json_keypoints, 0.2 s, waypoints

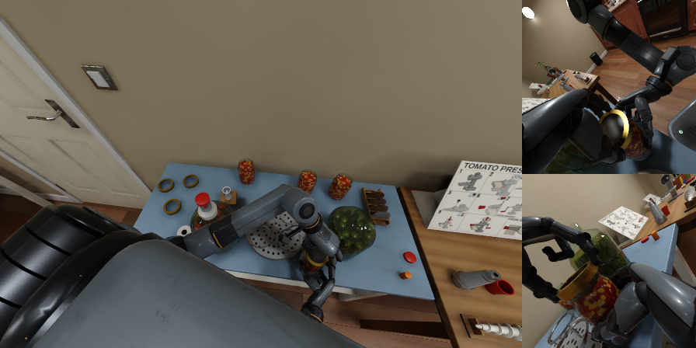R 333 -71 57, 78 59 -21, 60 -80 -1, 71, tips 16 0 124, 27 87 125, 6 88 125, -13 42 57. L 338 -64 137, 0 0 -100, 13 99 0, 65, tips 17 -6 124, 27 -88 125, 6 -87 124, -13 -42 57. Base. Head 25 53. Camera 117 31 769, 55 25 -80, 42 -91 0
{"right": {"points": [240.1, -142.2, 82.4, 306.0, -35.1, 57.0, 360.9, -107.4, 56.5], "thumb": [15.9, 0.1, 123.8], "index": [27.2, 87.0, 124.6], "middle": [5.6, 87.8, 124.6], "ring": [-13.5, 41.9, 56.7]}, "left": {"points": [337.5, -64.3, 257.4, 343.7, -22.3, 137.4, 332.3, -106.4, 137.3], "thumb": [17.1, -6.3, 123.8], "index": [27.3, -88.1, 124.6], "middle": [5.6, -87.2, 124.4], "ring": [-13.5, -42.1, 56.6]}, "base": [0.0, 0.0, 0.000], "head": [0.435, 0.926]}

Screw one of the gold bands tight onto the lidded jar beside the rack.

{"right": {"points": [240.2, -142.3, 82.3, 310.7, -41.1, 56.7, 356.7, -101.9, 56.4], "thumb": [18.5, 39.3, 120.4], "index": [26.3, 68.3, 123.5], "middle": [5.6, 69.1, 121.6], "ring": [-13.2, 41.1, 57.1]}, "left": {"points": [337.1, -64.3, 254.5, 342.3, -29.6, 134.5, 332.9, -98.9, 134.5], "thumb": [20.8, -44.4, 116.7], "index": [25.4, -67.6, 122.8], "middle": [5.6, -68.9, 120.5], "ring": [-13.2, -41.3, 57.1]}}
